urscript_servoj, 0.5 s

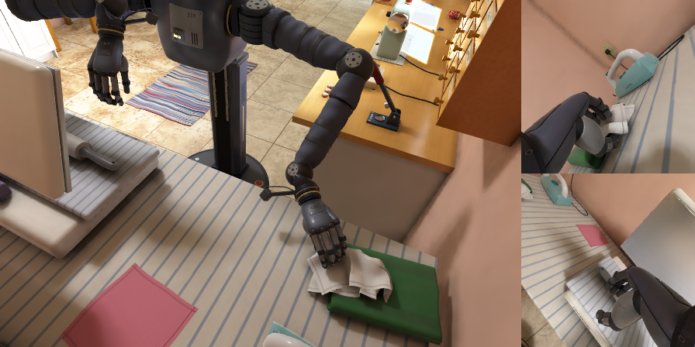R joints 96 23 -78 119 66 -90 75, 450 21 232, 0 0 -100, 94 35 0, 40, tips 15 19 124, 21 74 125, 4 75 126, -13 75 122, -28 77 109. L joints 82 79 -123 91 -18 -57 120, 536 645 33, 42 54 -73, -65 -38 -65, 36, tips 15 -23 124, 21 -73 125, 4 -75 125, -13 -71 122, -28 -73 109. Torso joints 655. Camera 956 652 723, -63 -27 -73, -44 90 4
servoj([1.6720, 0.3997, -1.3625, 2.0824, 1.1450, -1.5742, 1.3014]) # right
rq_move(148) # right
set_thumb([0.015, 0.019, 0.124]) # right
set_index([0.021, 0.074, 0.125]) # right
set_middle([0.004, 0.075, 0.126]) # right
set_ring([-0.013, 0.075, 0.122]) # right
set_little([-0.028, 0.077, 0.109]) # right
servoj([1.4338, 1.3838, -2.1500, 1.5935, -0.3129, -1.0015, 2.1000]) # left
rq_move(160) # left
set_thumb([0.015, -0.023, 0.124]) # left
set_index([0.021, -0.073, 0.125]) # left
set_middle([0.004, -0.075, 0.125]) # left
set_ring([-0.013, -0.071, 0.122]) # left
set_little([-0.028, -0.073, 0.109]) # left
set_torso([0.655])

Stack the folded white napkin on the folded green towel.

rq_move(149) # right
set_middle([0.004, 0.075, 0.125]) # right
servoj([1.4396, 1.3961, -2.1452, 1.6108, -0.3108, -1.0049, 2.0860]) # left
rq_move(182) # left
set_thumb([0.015, -0.027, 0.124]) # left
set_index([0.021, -0.068, 0.125]) # left
set_middle([0.004, -0.068, 0.125]) # left
set_ring([-0.013, -0.065, 0.122]) # left
set_little([-0.028, -0.067, 0.109]) # left
